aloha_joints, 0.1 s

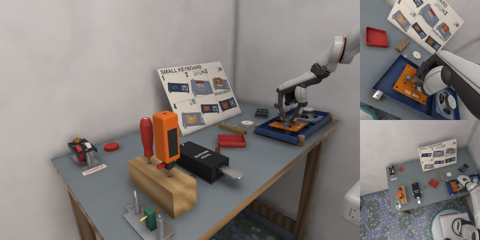R joints 22 -14 140 30 29 -64, 475 -81 64, -1 0 -100, 100 8 -1, 10, tips 22 47 177, 33 78 178, 9 79 178, -14 61 80, -31 59 72. Torso joints 441. Camera 55 762 364, 77 -55 -33, -59 -80 -4
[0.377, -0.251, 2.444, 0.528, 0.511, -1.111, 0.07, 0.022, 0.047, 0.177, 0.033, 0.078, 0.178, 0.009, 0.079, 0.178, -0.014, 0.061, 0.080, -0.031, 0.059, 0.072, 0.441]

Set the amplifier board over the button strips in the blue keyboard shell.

[0.376, -0.241, 2.449, 0.553, 0.496, -1.129, 0.00, 0.026, 0.073, 0.168, 0.030, 0.063, 0.172, 0.008, 0.069, 0.173, -0.015, 0.061, 0.079, -0.030, 0.059, 0.072, 0.441]
